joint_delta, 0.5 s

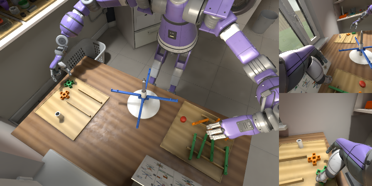R joints 79 76 -90 65 139 -19 -6, 527 -524 100, 28 46 -84, 86 -52 0, 54, tips 15 0 125, 15 94 125, 6 44 74, -10 40 66. L joints 81 56 -29 66 99 -94 -37, 527 361 318, -11 -24 -96, -68 72 -11, 45, tips 15 -17 124, 21 -77 125, 4 -77 125, -12 -78 122. Torso joints 479. Base. Camera 841 196 918, -45 -24 -86, -46 89 -1

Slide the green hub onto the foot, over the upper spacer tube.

R251518725469636487324499t500500500i500500501m500500499r500500500 L502500500500500499500501t500500500i500500500m500500500r500500500 B500500500
